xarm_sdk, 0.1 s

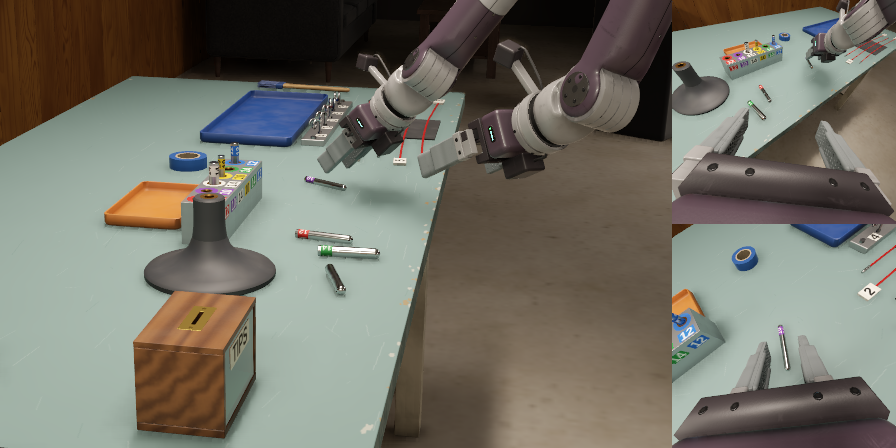R 630 -282 867, 61 -38 -70, -56 -83 -4, 40. L 449 63 962, 60 -62 -50, -75 -65 -9, 94. Camera 482 1337 1296, 9 -95 -31, -100 -10 2
right.set_servo_cartesian([629.8, -282.1, 866.9, -176.7, -45.8, -36.5])
right.set_gripper_position(362)
left.set_servo_cartesian([448.8, 63.3, 962.0, -169.5, -59.1, -58.0])
left.set_gripper_position(850)

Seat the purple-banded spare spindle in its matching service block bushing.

right.set_servo_cartesian([629.3, -284.0, 861.3, -179.6, -46.1, -32.9])
left.set_servo_cartesian([448.8, 63.4, 962.0, -169.4, -59.2, -58.0])
